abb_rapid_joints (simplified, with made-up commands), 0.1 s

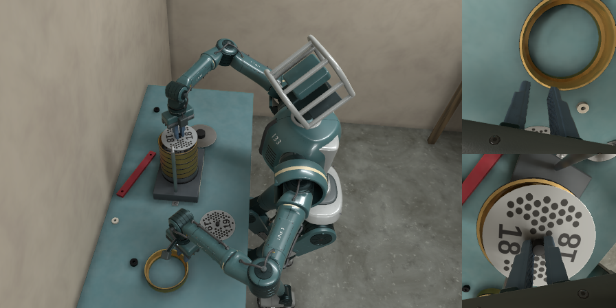R joints 110 25 -100 90 -71 89 -66, 472 -80 251, -1 0 -100, -77 -64 1, 14. L joints 83 74 -90 113 86 -84 89, 401 348 110, 1 -1 -100, 76 -65 1, 23. Torso joints 326. Base. Camera 265 1007 1353, 0 -67 -74, -100 -6 5
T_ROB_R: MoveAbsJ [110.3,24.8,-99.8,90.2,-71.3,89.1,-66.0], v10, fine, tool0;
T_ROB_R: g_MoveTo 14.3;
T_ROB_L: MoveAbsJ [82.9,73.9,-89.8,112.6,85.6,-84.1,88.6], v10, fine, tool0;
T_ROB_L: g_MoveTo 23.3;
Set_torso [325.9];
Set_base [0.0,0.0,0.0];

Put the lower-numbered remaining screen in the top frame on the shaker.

T_ROB_R: MoveAbsJ [109.5,24.1,-100.1,89.2,-72.1,88.4,-66.4], v80, fine, tool0;
T_ROB_R: g_MoveTo 0.2;
T_ROB_L: MoveAbsJ [79.6,76.6,-90.7,107.2,84.4,-80.2,80.8], v300, fine, tool0;
Set_base [0.1,0.1,0.0];
